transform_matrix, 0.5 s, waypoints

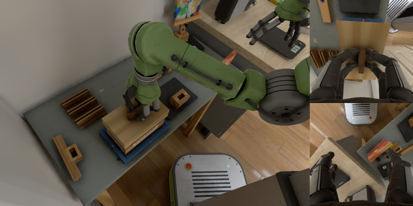R 387 -9 242, 0 0 -100, 0 100 0, 126, tips 18 -74 147, 18 74 147, -18 74 147, -18 -74 147. L 149 454 137, -4 6 -100, -75 -66 -1, 9, tips 18 14 145, 18 -11 145, -18 -12 145, -18 13 145. Base. Camera -157 474 649, 54 -11 -83, -4 -99 11
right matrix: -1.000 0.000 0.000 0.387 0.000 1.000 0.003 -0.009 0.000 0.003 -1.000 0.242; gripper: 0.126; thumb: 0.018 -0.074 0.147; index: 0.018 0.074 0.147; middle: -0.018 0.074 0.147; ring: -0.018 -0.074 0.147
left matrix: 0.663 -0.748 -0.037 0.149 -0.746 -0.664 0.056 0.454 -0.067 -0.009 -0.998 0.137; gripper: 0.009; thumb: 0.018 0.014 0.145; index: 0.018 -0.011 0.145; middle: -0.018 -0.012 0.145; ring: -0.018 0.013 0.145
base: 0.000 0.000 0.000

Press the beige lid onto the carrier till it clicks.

right matrix: -1.000 0.000 -0.001 0.389 0.000 1.000 -0.001 -0.005 0.001 -0.001 -1.000 0.242
left matrix: 0.662 -0.748 -0.049 0.148 -0.747 -0.663 0.041 0.454 -0.063 0.009 -0.998 0.139; gripper: 0.000; thumb: 0.018 -0.014 0.130; index: 0.018 0.027 0.120; middle: -0.018 0.027 0.119; ring: -0.018 -0.025 0.121
